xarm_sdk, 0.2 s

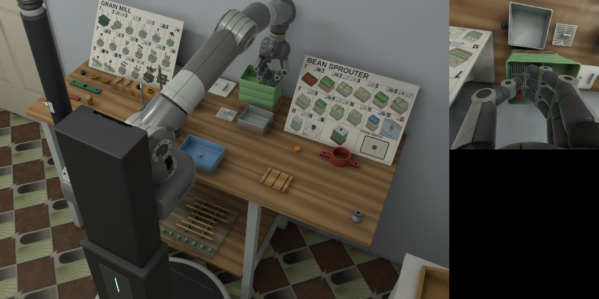R 771 -53 164, -1 4 -100, -11 99 4, 8, tips 0 -16 176, 30 14 178, 0 15 178, -30 14 177. Base. Camera -669 -621 1282, 63 33 -70, 48 -87 2
arm.set_servo_cartesian([771.4, -53.1, 164.1, 177.5, -0.3, -173.8])
arm.set_gripper_position(43)
arm.move_thumb(0.0, -16.0, 175.7)
arm.move_index(30.3, 14.0, 177.7)
arm.move_middle(0.0, 15.0, 178.3)
arm.move_ring(-30.3, 13.6, 177.4)
base.move(0.0, 0.0, 0.0)

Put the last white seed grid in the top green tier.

arm.set_servo_cartesian([771.6, -53.1, 180.3, 177.5, -0.3, -173.8])
arm.move_thumb(0.0, -16.3, 175.7)
arm.move_index(30.3, 13.9, 177.8)
arm.move_middle(0.0, 15.1, 178.2)
arm.move_ring(-30.3, 14.3, 178.2)
